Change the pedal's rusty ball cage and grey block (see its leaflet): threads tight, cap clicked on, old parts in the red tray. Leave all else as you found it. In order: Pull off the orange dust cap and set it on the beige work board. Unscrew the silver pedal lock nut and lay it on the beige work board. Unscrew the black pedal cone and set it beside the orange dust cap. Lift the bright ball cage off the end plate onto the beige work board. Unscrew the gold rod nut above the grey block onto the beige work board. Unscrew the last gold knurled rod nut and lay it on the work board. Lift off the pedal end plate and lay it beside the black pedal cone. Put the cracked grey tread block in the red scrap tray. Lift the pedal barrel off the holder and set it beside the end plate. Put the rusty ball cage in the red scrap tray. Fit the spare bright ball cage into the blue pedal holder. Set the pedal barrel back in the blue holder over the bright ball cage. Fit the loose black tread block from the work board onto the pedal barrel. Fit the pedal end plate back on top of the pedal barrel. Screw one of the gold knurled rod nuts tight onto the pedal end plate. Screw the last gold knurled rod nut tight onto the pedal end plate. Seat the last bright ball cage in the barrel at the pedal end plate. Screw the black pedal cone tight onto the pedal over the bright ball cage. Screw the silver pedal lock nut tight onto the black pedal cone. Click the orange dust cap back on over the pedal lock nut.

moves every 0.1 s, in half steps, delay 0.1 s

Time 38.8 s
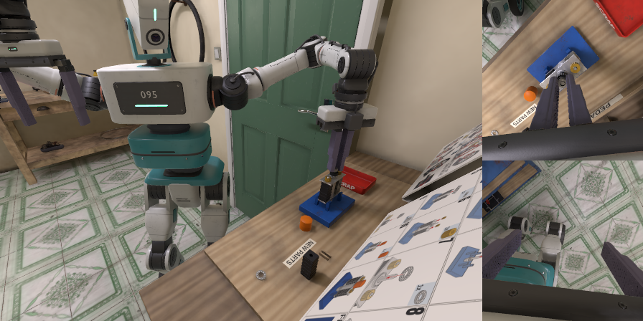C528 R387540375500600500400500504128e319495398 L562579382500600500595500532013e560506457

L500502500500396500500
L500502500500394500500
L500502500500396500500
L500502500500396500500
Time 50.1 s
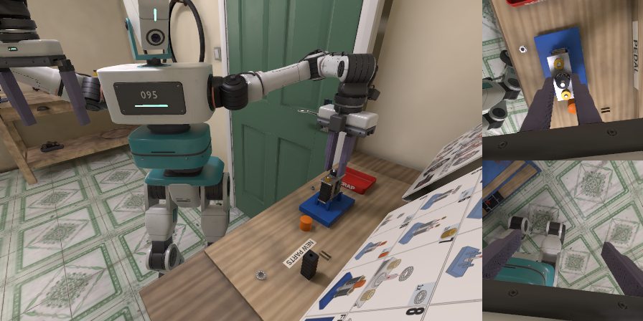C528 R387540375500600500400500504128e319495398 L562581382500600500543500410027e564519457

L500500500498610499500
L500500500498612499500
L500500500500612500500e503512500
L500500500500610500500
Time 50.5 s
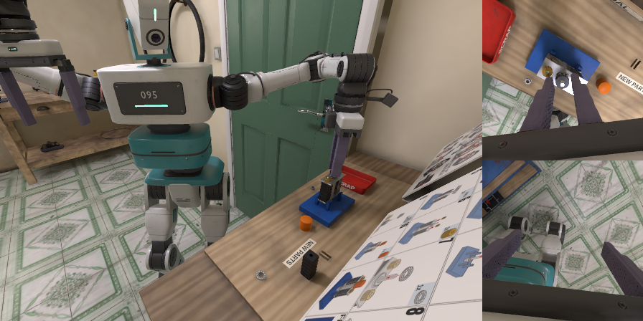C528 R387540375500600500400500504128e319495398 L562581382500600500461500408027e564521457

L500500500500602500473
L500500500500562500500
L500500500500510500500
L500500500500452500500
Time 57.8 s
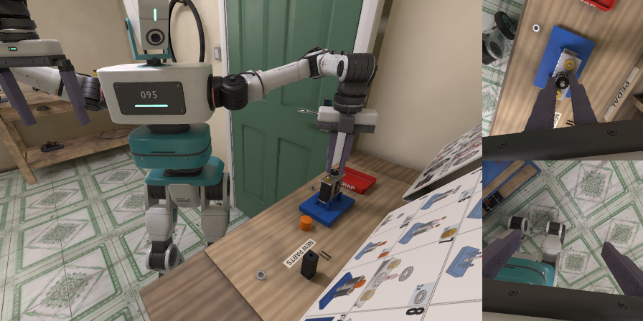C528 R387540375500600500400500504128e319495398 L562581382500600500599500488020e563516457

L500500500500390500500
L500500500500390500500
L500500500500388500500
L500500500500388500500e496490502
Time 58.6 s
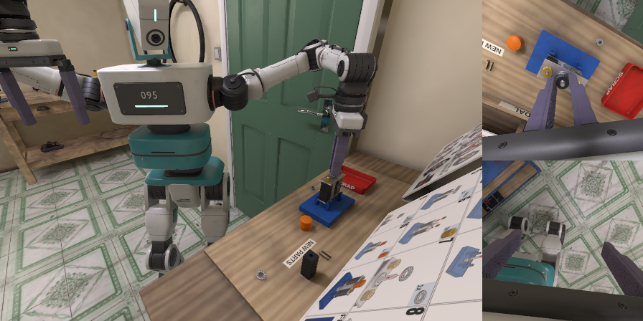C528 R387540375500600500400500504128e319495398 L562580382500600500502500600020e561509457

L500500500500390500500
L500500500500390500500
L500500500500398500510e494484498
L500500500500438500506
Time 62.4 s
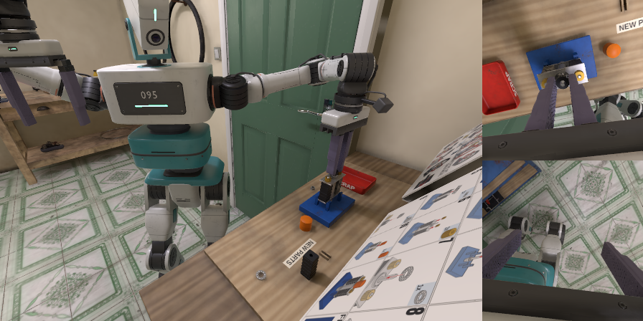C528 R387540375500600500400500504128e319495398 L562580382500600500418500443020e565523456

L500500500500408500500
L500500500500390500500
L500500500500390500500
L500500500500390500500e499496502
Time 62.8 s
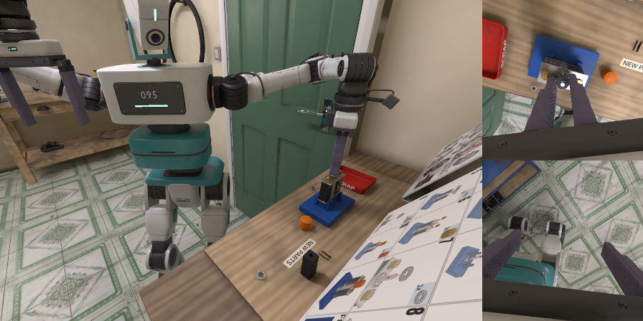C528 R387540375500600500400500504128e319495398 L562580382500600500479500402020e564520457

L500500500500390500500
L500500500500390500500
L500500500500388500500
L500500500500388500500
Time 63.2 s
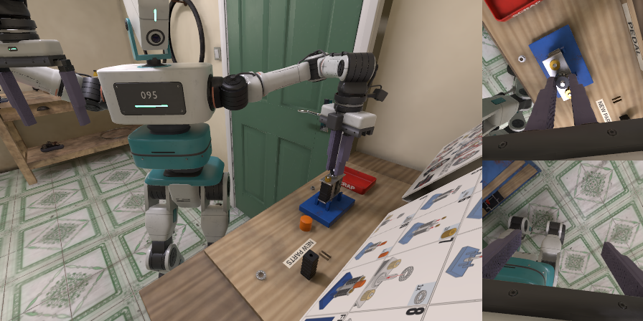C528 R387540375500600500400500504128e319495398 L562580382500600500558500419020e564519457

L500500500500390500500
L500500500500390500500e499494502
L500500500500390500500
L500500500500390500500
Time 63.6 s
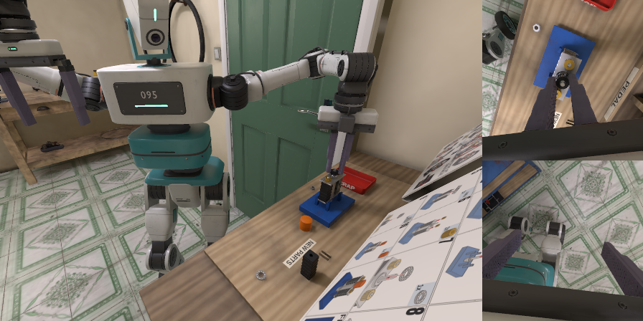C528 R387540375500600500400500504128e319495398 L562580382500600500599500488020e563516457

L500500500500390500500
L500500500500390500500
L500500500500390500500
L500500500500388500500e497490497
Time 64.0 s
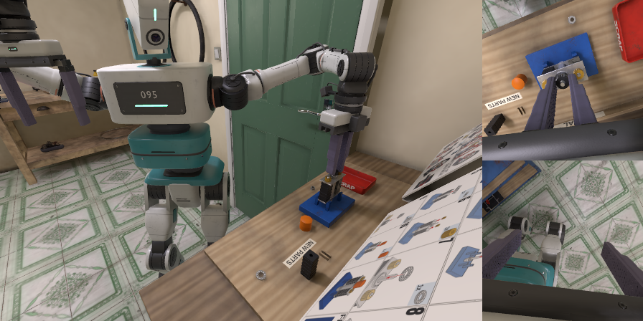C528 R387540375500600500400500504128e319495398 L562580382500600500576500565020e562513458

L500500500500388500500
L500500500500390500500
L500500500500390500500
L500500500500390500500
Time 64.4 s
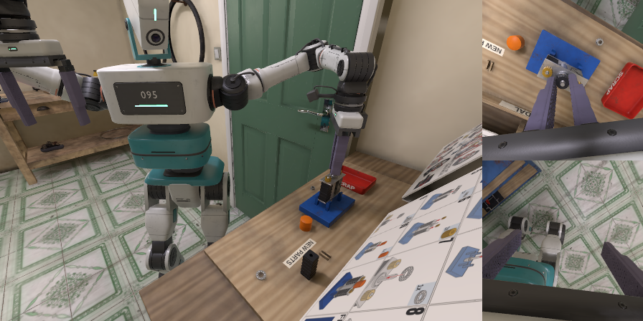C528 R387540375500600500400500504128e319495398 L562580382500600500502500600020e561509457

L500500500500390500500
L500502500500390500500
L500500500499396502500e493484499
L500496500500436500500
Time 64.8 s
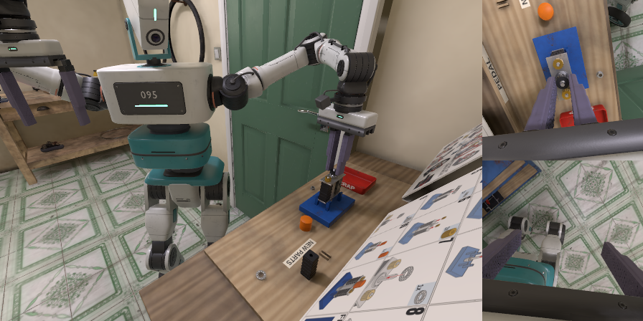C528 R387540375500600500400500504128e319495398 L562580382500600500429500570020e559505457

L500492500500478500500
hold
hold
L500500500500500500500
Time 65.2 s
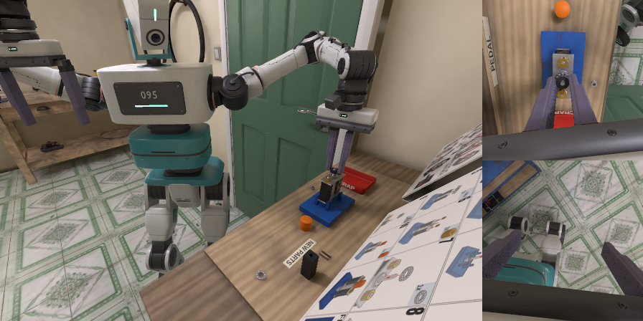C528 R387540375500600500400500504128e319495398 L562579382500600500422500563020e559504457

hold
L500496500500502500500
L500482500500508500500
L494470498500520500500
L471472492500546500500
L446486484500570500500
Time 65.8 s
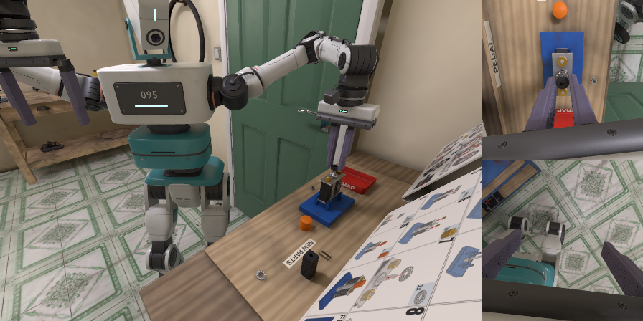C528 R387540375500600500400500504128e319495398 L561575382500600500430500571020e559505457

L428510478500580500500
L422532475502582501500
L428556478502582501500
L438574481500582500500
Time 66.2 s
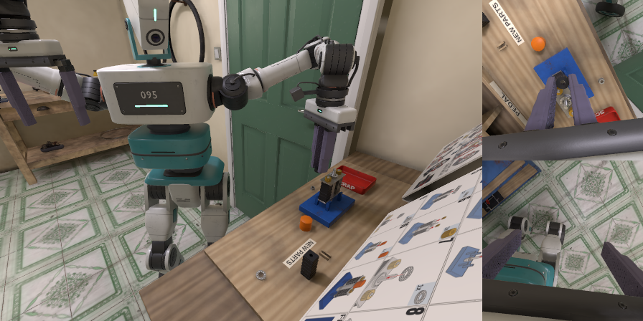C528 R387540375500600500400500504128e319495398 L545579377500600500483500599020e564511448

L446588484499582502500
L454594486499580502500
L463596488499580502500
L471592492500576500500
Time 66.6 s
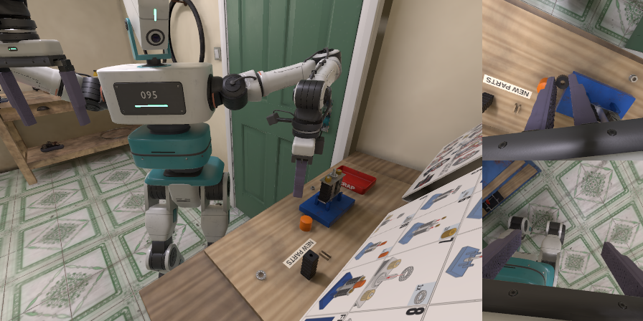C528 R387540375500600500400500504128e319495398 L534598374500600500544500590020e567520439

L485570496500550500500
L496544499500520500510
L500520500498504499507
hold
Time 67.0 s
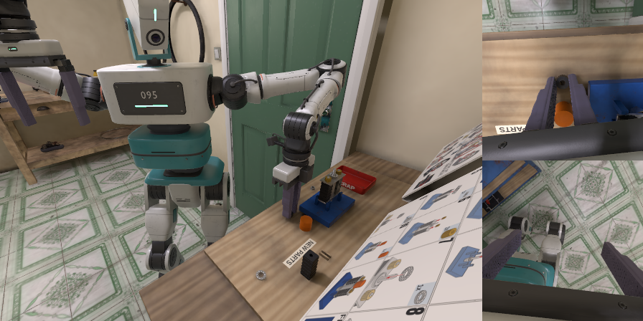C528 R387540375500600500400500504128e319495398 L531612373500600501569500572020e568524435

L500500500500500500500
hold
hold
L504470501500520500500
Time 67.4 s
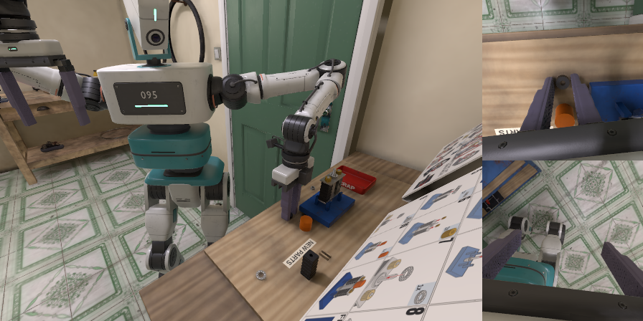C528 R387540375500600500400500504128e319495398 L531612373500600500569500572027e568524435

L510438503500544500503
L522414508500562500500
L532402511500572500500e490470544
L541398513500578500500e489476545
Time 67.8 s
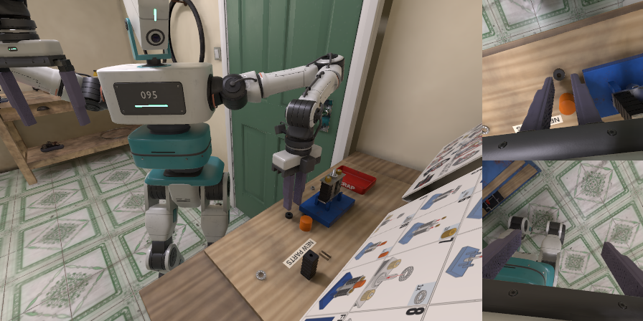C528 R387540375500600500400500504128e319495398 L535597374500600500590500543030e567517442

L547400512502580501500e491484539
L556412517502580501500e491490536
L568428521501580498500
L581454524501580498500
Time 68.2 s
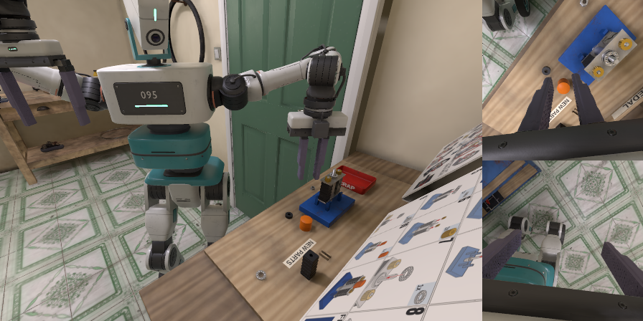C528 R387540375500600500400500504128e319495398 L546577377500600499599500485030e564514451

L584480524501580498500
L565506519500576500500
L540522512500568500500
L516518505500542497500
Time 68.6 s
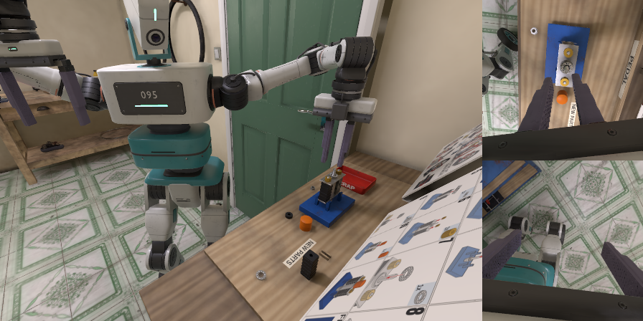C528 R387540375500600500400500504128e319495398 L561574382499600500575501433030e563515457

L504506501
hold
hold
L500520500
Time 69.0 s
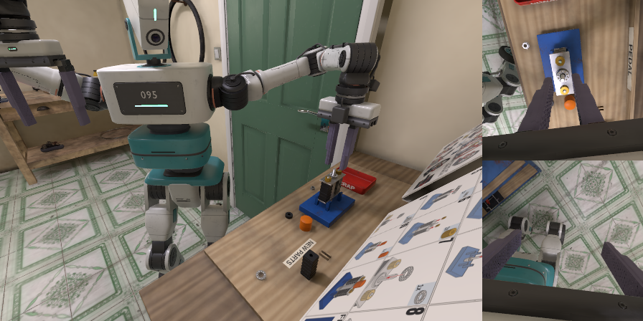C528 R387540375500600500400500504128e319495398 L562576382500600500566500425030e563515457

L498536499
L500538500502502501500
L500530500
L501516498500500500500
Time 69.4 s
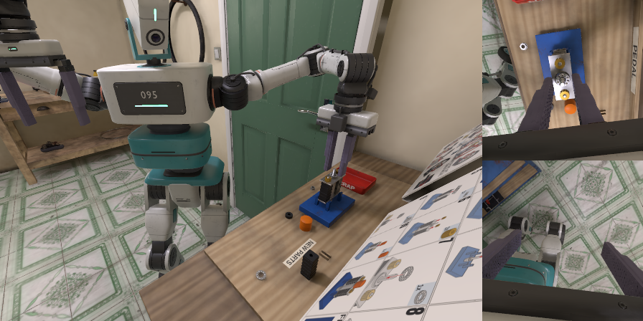C528 R387540375500600500400500504128e319495398 L562582382499600500565501424030e563515457

hold
hold
L500500500500500500470
hold
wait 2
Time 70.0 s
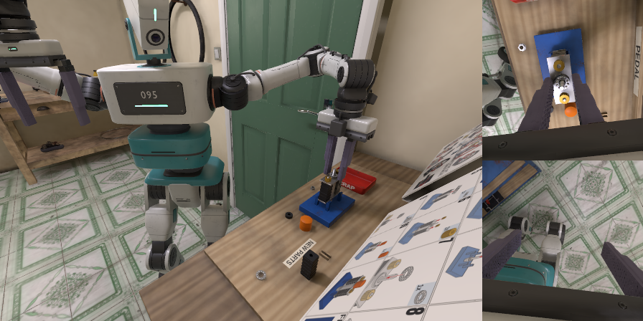C528 R387540375500600500400500504128e319495398 L562584382500600500565500424030e563515457

hold
hold
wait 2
L500476500
L498452499500502500500
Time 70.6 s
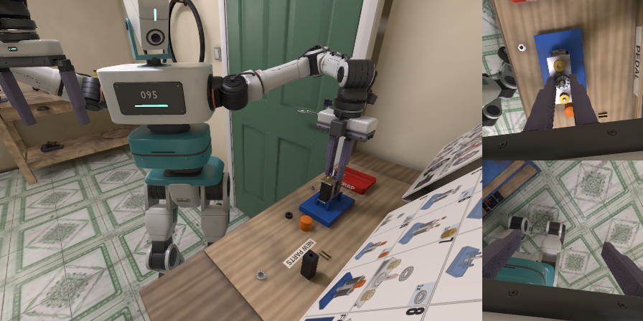C528 R387540375500600500400500504128e319495398 L562583382500600500565501424022e563515457

L496446492500514500500
L491454482500526500500
L485480462500534500500
L477508445500536500500
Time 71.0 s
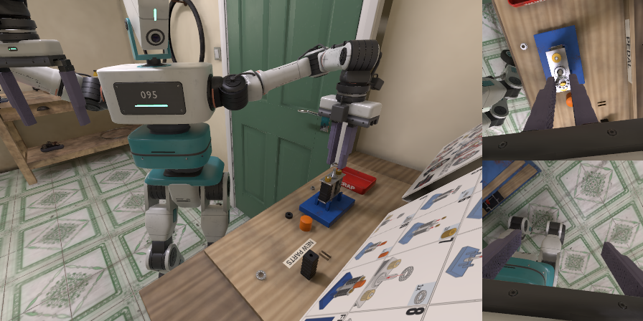C528 R387540375500600500400500504128e319495398 L561572379500600500555500416022e565517452

L475538436500536500500
L475560436500536500500
L475576441500536500500
L479582447498536499500
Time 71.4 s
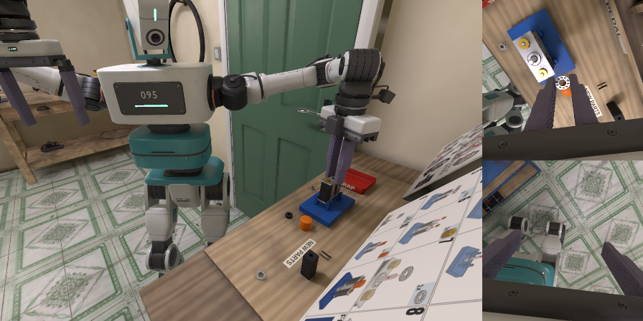C528 R387540375500600500400500504128e319495398 L555582366500600501530501405022e568526437

L479584450498536499500
L479584452497534500500
L484586459497534500500
L488582470498534499500
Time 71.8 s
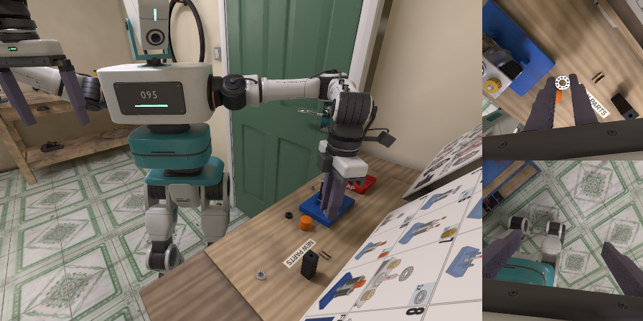C528 R387540375500600500400500504128e319495398 L551601355500600501503501400022e568534427

L494564485498522499500
L498540496498506499510
L500518500499500502508
hold
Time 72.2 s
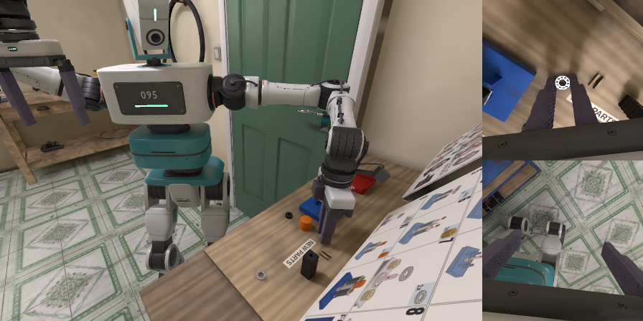C528 R387540375500600500400500504128e319495398 L550613352500600500490500400022e568537424

L500502500500500500500
hold
hold
hold
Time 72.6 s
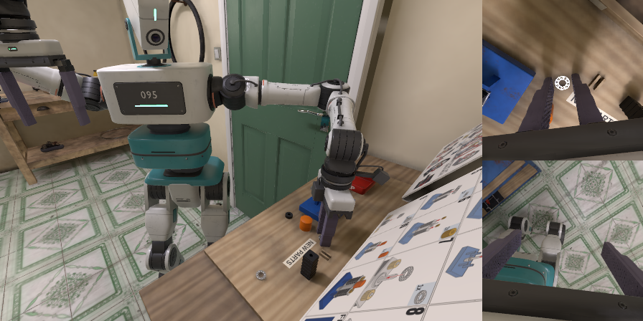C528 R387540375500600500400500504128e319495398 L549613352500600500490500401030e568537424

hold
L502474501500508500500
L505448507500516500491
L510424519500524500500
L514412530500530500500
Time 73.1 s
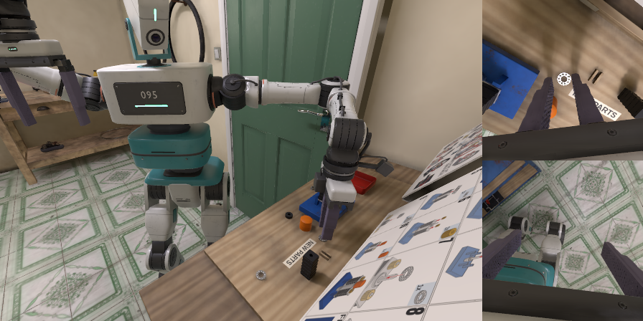C528 R387540375500600500400500504128e319495398 L551603354500600500479500402030e569534427

L518406538500532500500
L520408542502534501500
L523414547502534501500e498472544
L527422553500532500500
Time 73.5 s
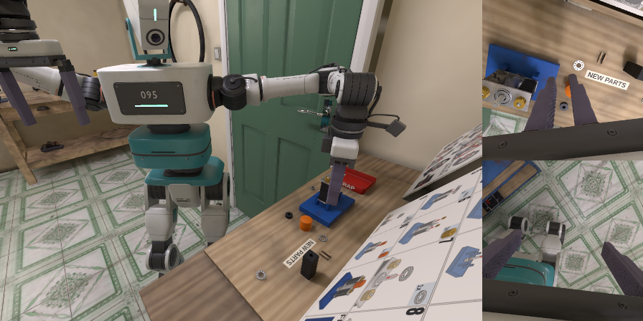C528 R387540375500600500400500504128e319495398 L555583363500600500455500411021e568526437

L532436562500532500500
L536454570503534500500
L539476578503534500500
L539494578502532501500
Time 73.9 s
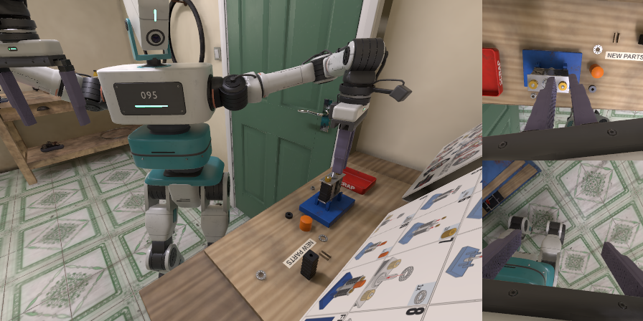C528 R387540375500600500400500504128e319495398 L563573378500600500434500425021e565518452

L530510558500532500500
L518522532500528500500
L508518512502518501500
hold
